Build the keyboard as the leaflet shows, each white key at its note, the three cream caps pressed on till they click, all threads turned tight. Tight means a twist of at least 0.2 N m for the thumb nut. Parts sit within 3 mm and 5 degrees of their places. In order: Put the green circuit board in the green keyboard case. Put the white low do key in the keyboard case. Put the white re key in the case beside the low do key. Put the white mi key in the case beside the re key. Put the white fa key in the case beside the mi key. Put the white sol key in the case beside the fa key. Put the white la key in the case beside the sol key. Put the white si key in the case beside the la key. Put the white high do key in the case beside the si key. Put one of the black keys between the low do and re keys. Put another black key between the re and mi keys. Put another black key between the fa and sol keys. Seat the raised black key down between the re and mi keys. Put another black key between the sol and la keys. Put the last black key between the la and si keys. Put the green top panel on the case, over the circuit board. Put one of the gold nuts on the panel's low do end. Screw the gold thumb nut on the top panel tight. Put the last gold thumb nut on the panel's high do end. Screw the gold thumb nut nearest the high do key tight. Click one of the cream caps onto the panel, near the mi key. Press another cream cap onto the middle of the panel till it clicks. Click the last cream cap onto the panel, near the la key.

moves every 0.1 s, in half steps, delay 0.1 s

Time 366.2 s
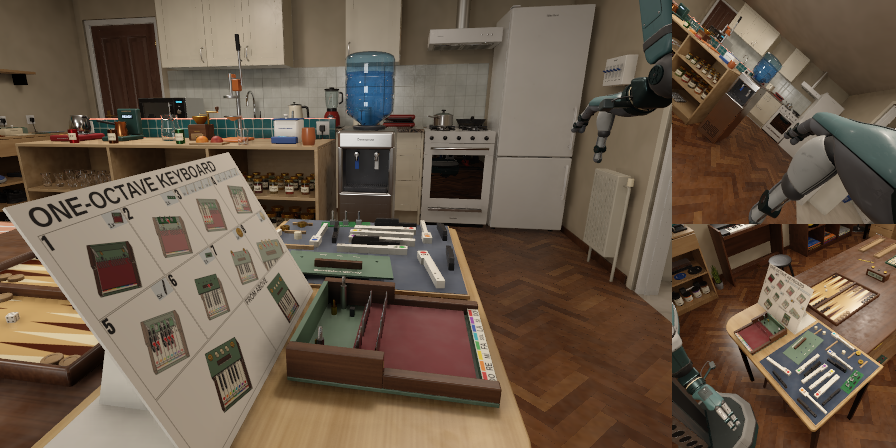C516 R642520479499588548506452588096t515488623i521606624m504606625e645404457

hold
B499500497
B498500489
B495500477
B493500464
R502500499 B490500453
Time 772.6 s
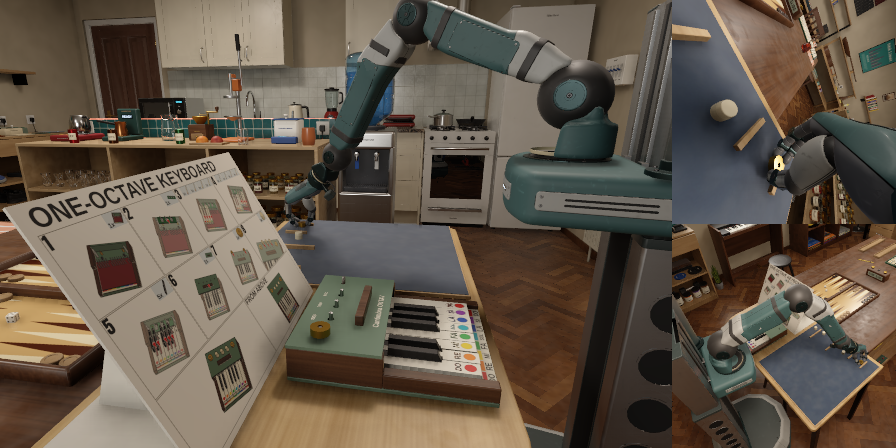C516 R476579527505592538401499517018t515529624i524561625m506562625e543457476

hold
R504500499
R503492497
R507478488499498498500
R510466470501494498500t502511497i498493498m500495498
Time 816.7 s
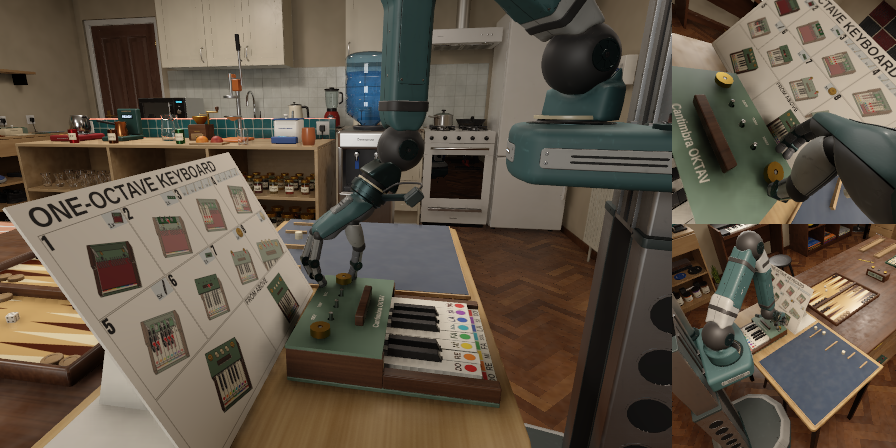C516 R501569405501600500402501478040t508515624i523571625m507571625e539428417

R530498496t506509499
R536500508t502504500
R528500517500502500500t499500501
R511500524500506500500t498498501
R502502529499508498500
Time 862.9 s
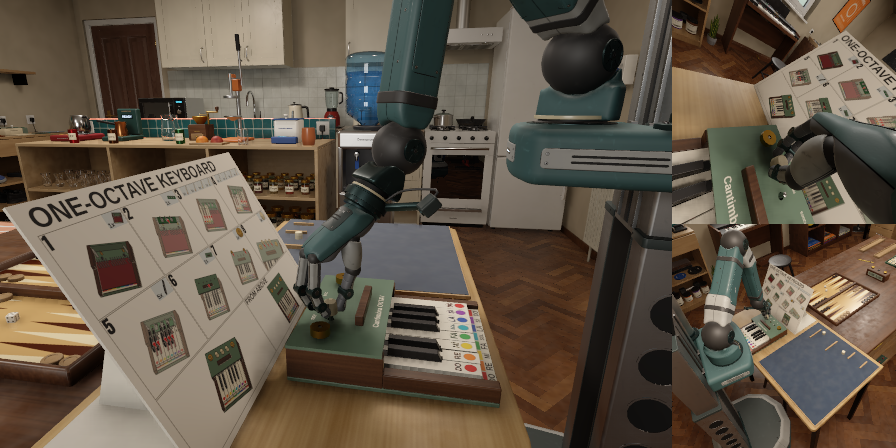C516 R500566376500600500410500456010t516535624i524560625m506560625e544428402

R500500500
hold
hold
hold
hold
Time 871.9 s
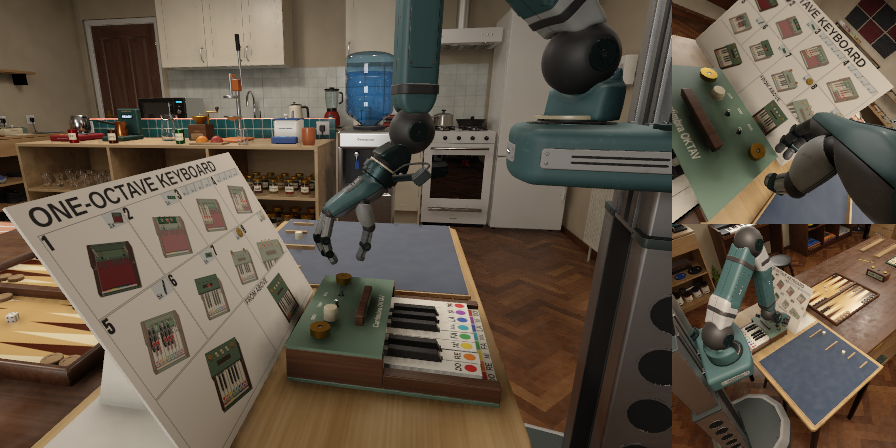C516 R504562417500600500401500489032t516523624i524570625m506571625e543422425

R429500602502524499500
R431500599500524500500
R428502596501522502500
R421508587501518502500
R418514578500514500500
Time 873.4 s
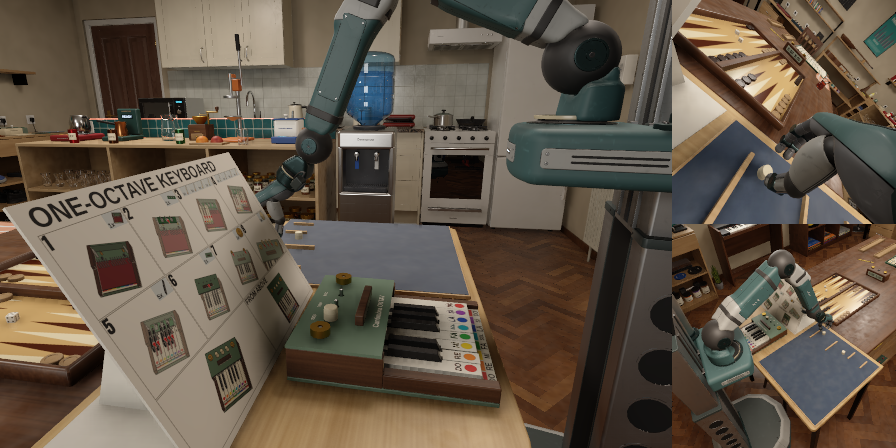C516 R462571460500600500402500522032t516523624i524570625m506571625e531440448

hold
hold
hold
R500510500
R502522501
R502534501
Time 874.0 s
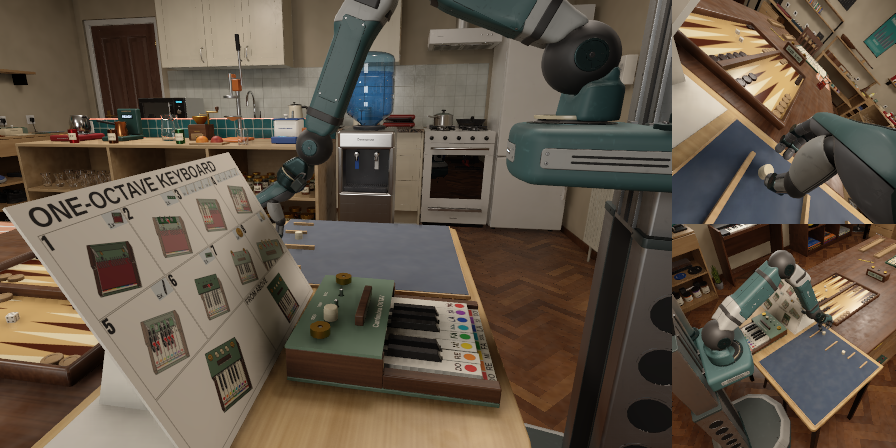C516 R462572459500600500402500522032t516523624i524570625m506571625e531441448

R502538501
R502532499
R500520500
R500510500
hold
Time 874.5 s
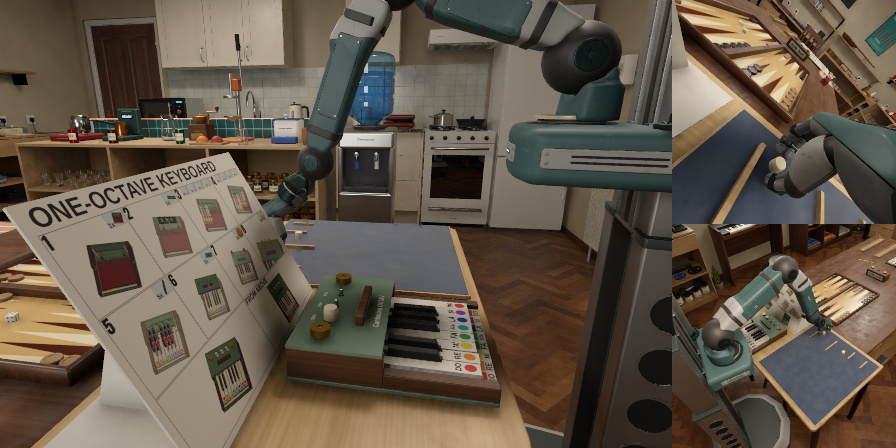C516 R462579460500600500402500522032t516523624i524570625m506571625e528447448

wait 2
Rt500505500i500495500m500495500
hold
Ri500495500m500495500
Rt499504500i500495500m500495500
Rt499504500i500495500m500495500
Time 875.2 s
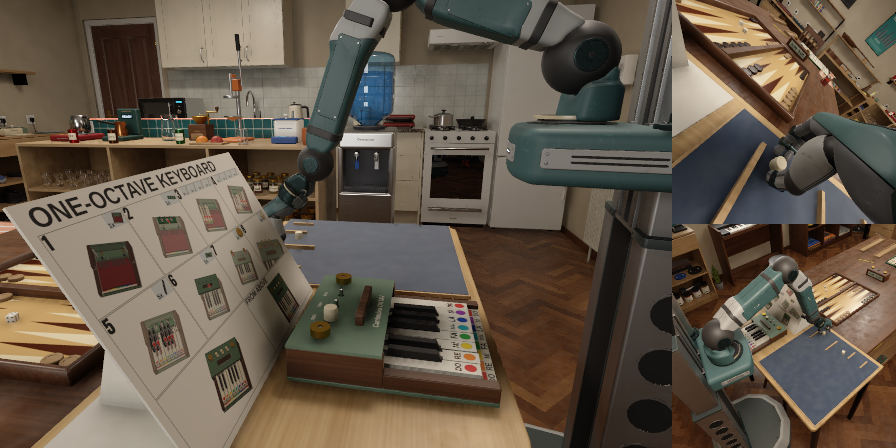C516 R462580460500600500402500522023t516528624i524566625m506566625e528447448

Ri500495500m500495500
Rt500504500i500494500m500495500
Rt500499500i500494500m501500500
Rt500501500i500498500m500499500
Rt501511497i499496498m500495498
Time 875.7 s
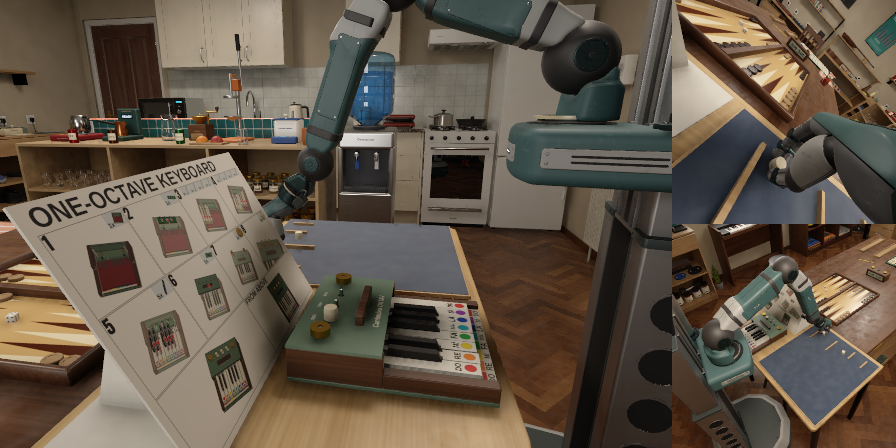C516 R462580460500600500402500522014t515530625i524559626m506561626e528447448

Rt502520494i498493497m499491496
Rt502517494m500493496
Rt502518494i498492497m500492496
hold
hold
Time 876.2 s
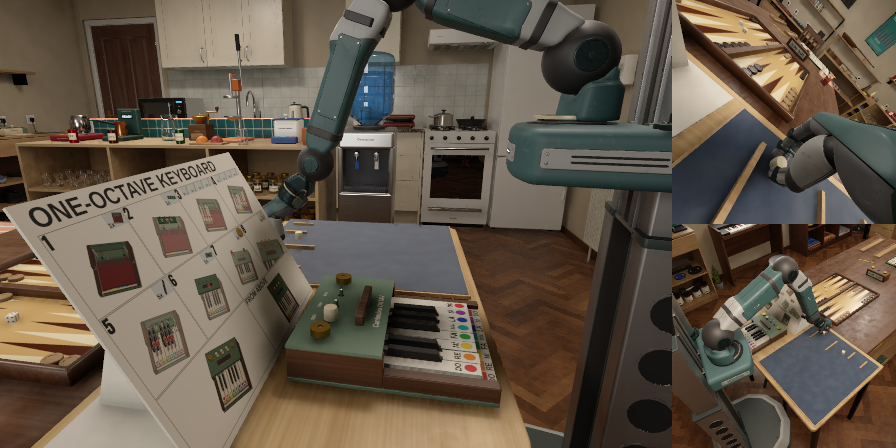C516 R462580460500600500402500522011t515533624i524558625m507560625e528447448

R500494500
R502484499
R507468494
R515452487
R532440474500496500500
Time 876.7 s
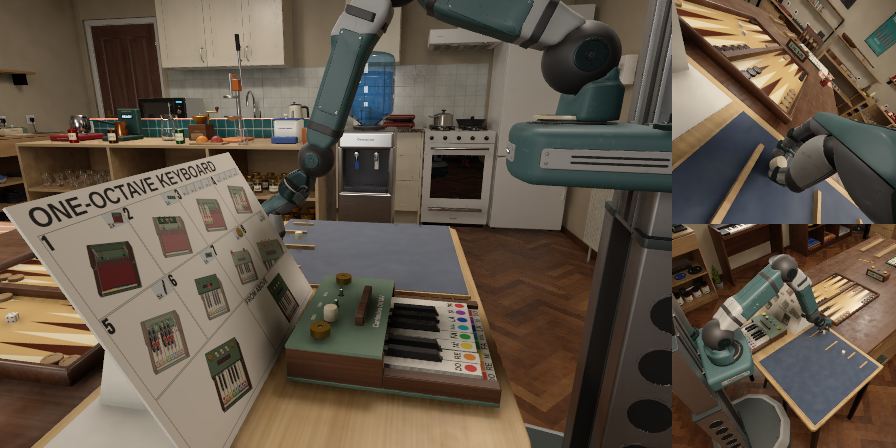C516 R463576459500600500402500522011t515533624i524558625m507560625e529444448

R547434461500494500500
R558436450500492500500t502520493i498490496m499490496
R564444440499490498500t502522492i498489496m499489496
R565462431501486498500t503524490i498488495m499488495
R567478422501482498500
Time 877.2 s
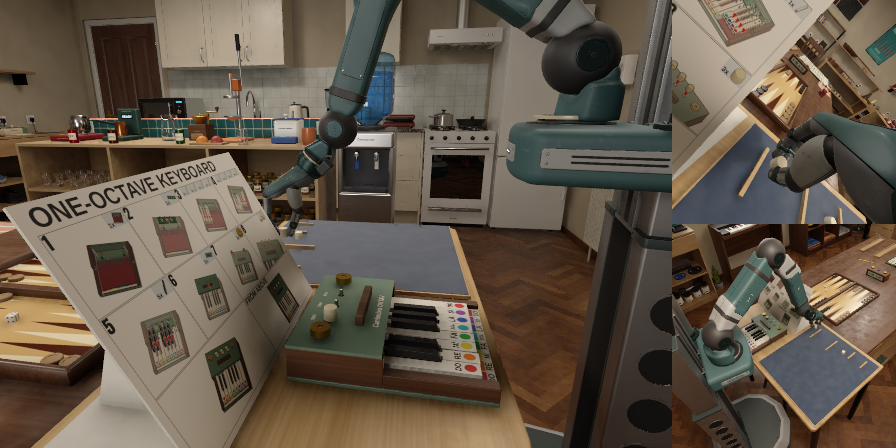C516 R475561449499600500401499517010t515533624i524558625m507559625e539427442

R567492416499482498500
R568498412499480498500t502523491
R567500408500478500500
R565500406498478501500
R553500402498476499500
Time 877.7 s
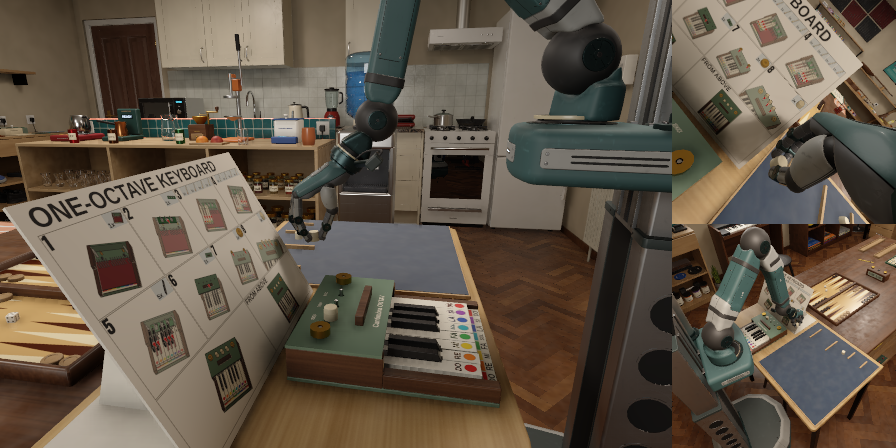C516 R493558428500600501400500499009t515534624i525557625m507559625e545420431

R543502396498474499500
R533502391498472499500
R524502389499470498500
R510502391499472498500
R500504398498476501500
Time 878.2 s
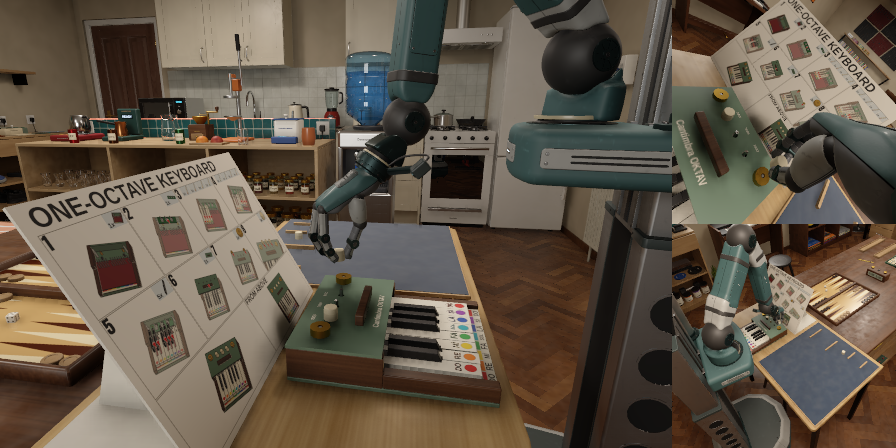C516 R503558403500600501403500476009t515534624i525557625m507559625e547419417

R494508421498484501500
R491512446498490501500
R494512471
R499510488500498500500
R501506496
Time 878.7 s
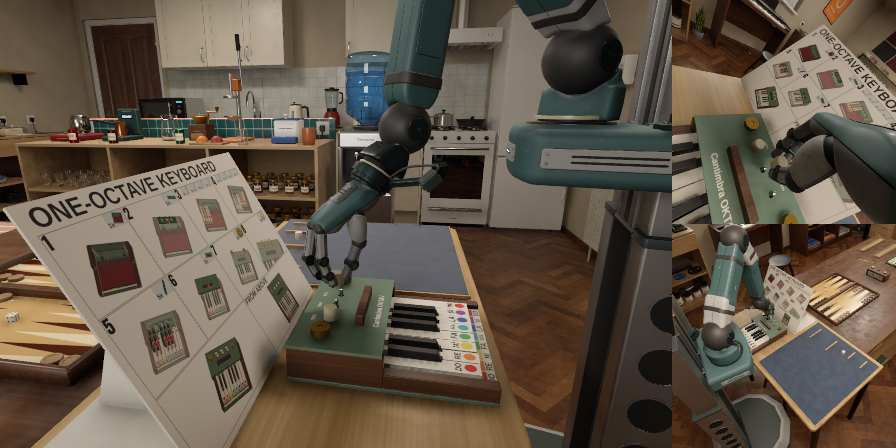C516 R502560386500600500407500463009t515534624i525557625m507559625e547422408

hold
R500500500
R500500500500500500500
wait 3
R498508501
R498518501
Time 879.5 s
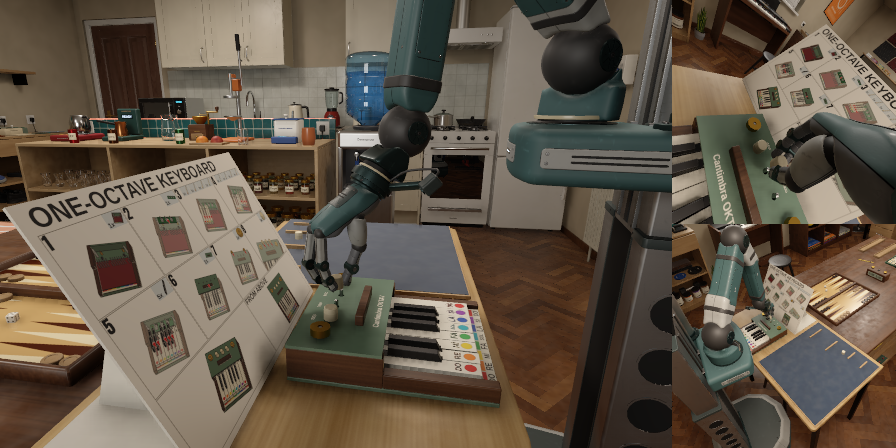C516 R502561385500600500407500462009t515534624i525557625m507559625e546423408

R498520501
R498516501
R498510501
R500504500
hold
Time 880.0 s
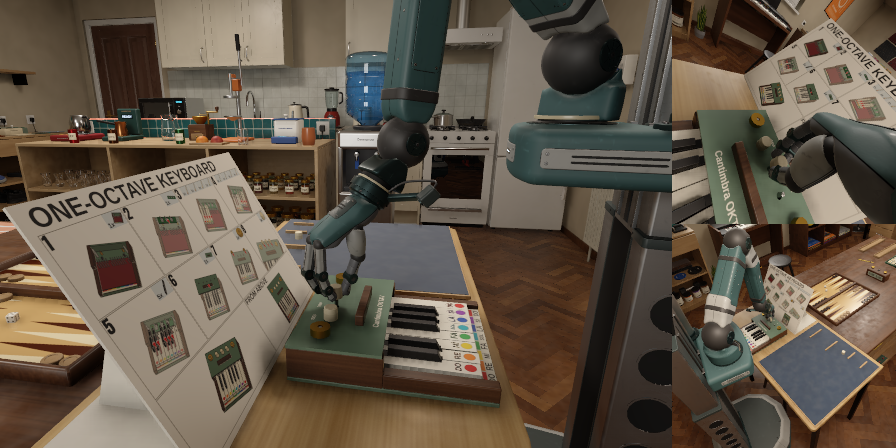C516 R501565385500600500407500462009t515534624i525557625m507559625e544426407

hold
R500500500
R500502500
R500506500
R500508500
R500508500
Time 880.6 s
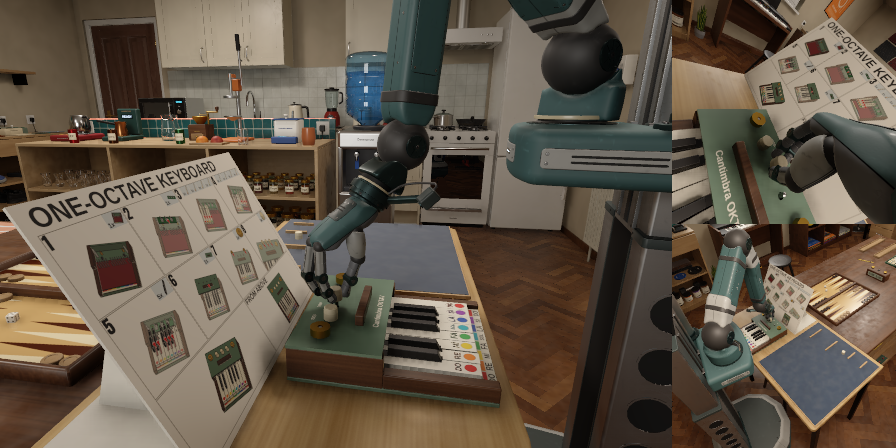C516 R501566385500600500407500462009t515534624i525557625m507559625e543427406

R501506502
R501506502
hold
R500500500
hold
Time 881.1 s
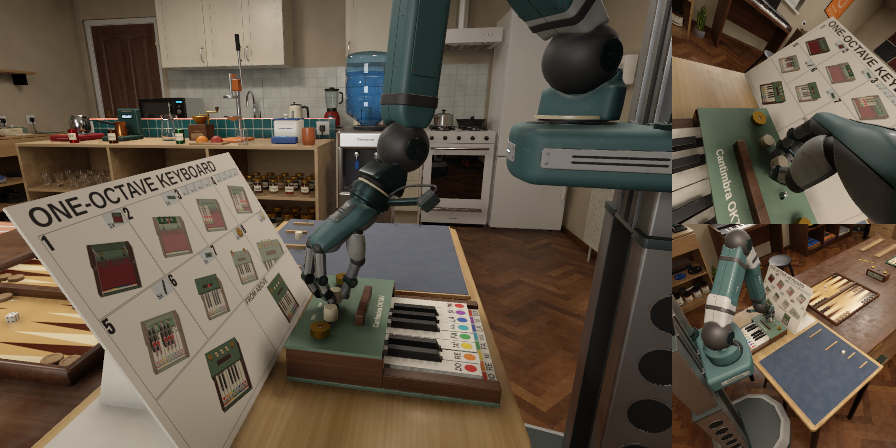C516 R501566385500600500407500462009t515534624i525557625m507559625e543427406

hold
hold
hold
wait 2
R500504500t504523491i496488495m499488493
hold
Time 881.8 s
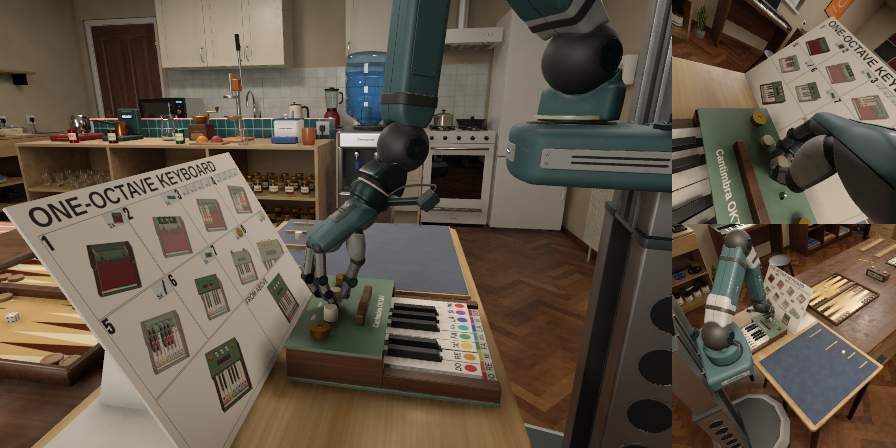C516 R501566385500600500407500462009t515534624i525557625m507559625e543427406

R500504500
hold
hold
R498498501
Rt501523491m500489495
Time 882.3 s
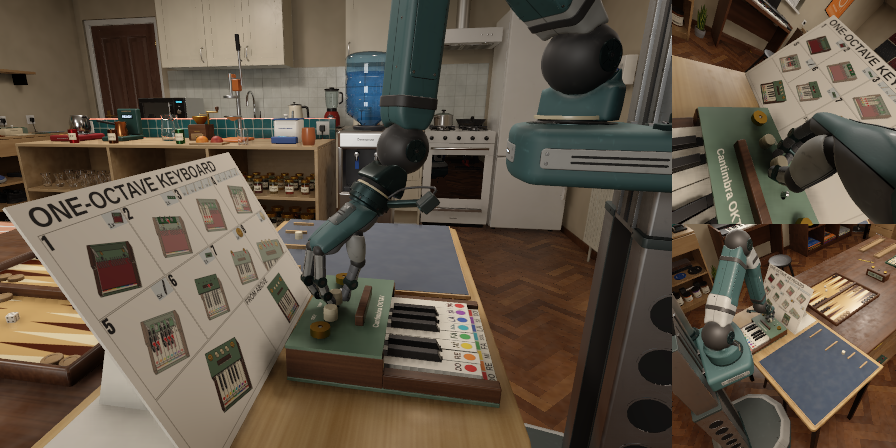C516 R501567385500600500407500462010t516534624i523558625m506559624e542428406

R499502502
R501506502
R500508500
R500510500
R500512500
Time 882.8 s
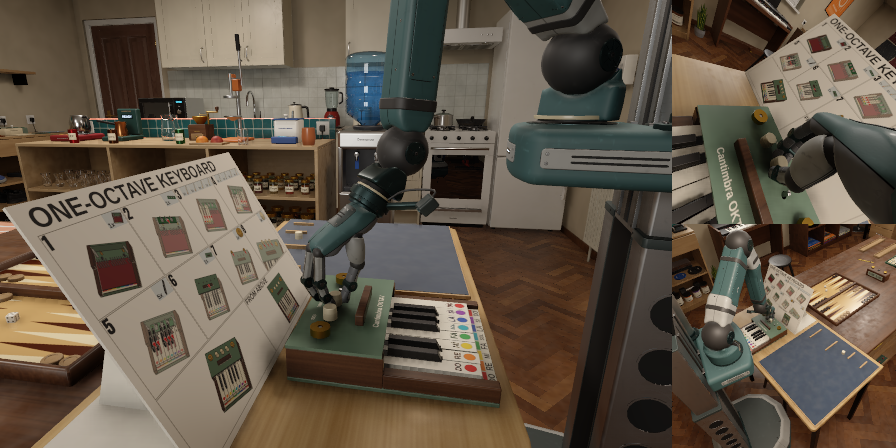C516 R501568385500600500407500462010t516534624i523558625m507559625e542429406

R500514500
R500516500
R500514500
Ri498489496
R501514502
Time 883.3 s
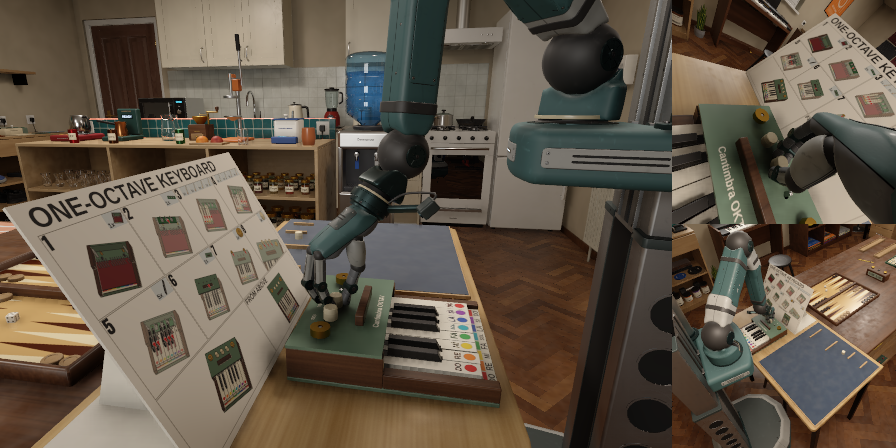C516 R501569385500600500407500462010t515533624i523557625m507558624e541430405

R502514501501500498500
R502512499501500496500
R502512499501500496500
R498500501500500500500
hold
hold
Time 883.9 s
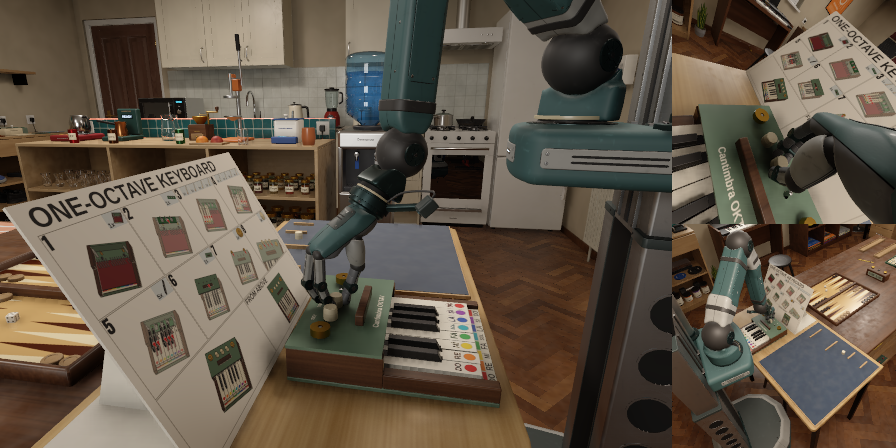C516 R501569385501600500407501463010t515533624i523557625m507559624e541429406

R500502500
hold
Rt502518494i499492497m499492497
Rt501506498i500497499m500497499
R500500500t500499500i500501500m500501500
Rt500497500i500504500m500503500
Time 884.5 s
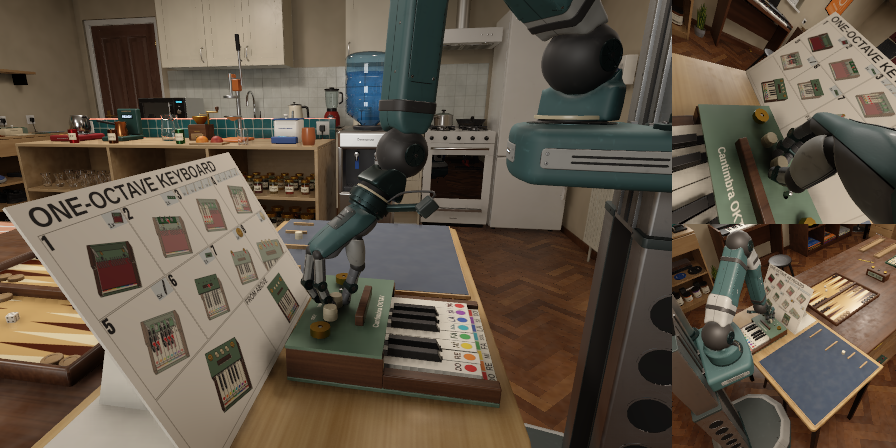C516 R501569385501600500407501463010t516533624i524557625m506559624e541429406

Rt500496500i500505500m500505500
Rt499493500i500510500m500510500
hold
Rt500497500m500505500
R500498500t500498501i500503501m500502501
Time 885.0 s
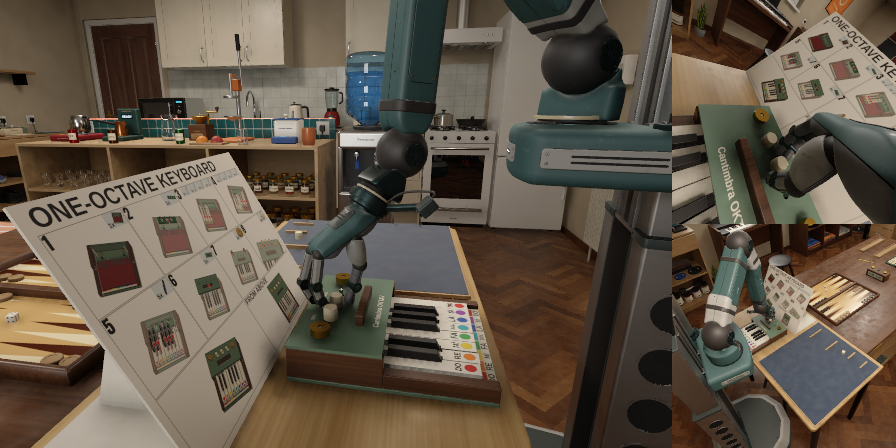C516 R501569385501600500407501463028t515525624i524567625m507568624e541429406

R500492500
R499484502t500499500
R496474516500504500500
R493468535500508500500
R487476564500516500500
